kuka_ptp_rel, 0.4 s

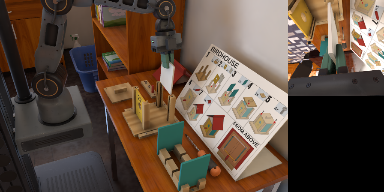R joints 18 8 94 -18 72 78, 479 -189 242, -1 -31 -95, 100 -2 -1, 5. Torso joints 356. Base. Camera 82 -906 678, 32 75 -58, 92 -39 0

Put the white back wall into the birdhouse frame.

PTP_REL {A1 0.11, A2 0.10, A3 0.78, A4 -0.76, A5 -1.17, A6 0.47}
GRIP(0.1)
